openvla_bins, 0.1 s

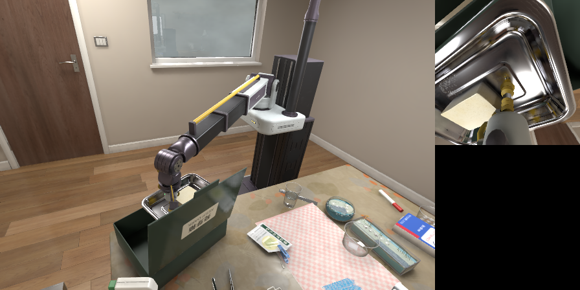R -155 218 747, -6 87 50, -86 21 -46, 0. Camera 1420, 5 -87 -49

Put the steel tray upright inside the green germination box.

121 142 126 128 131 130 0
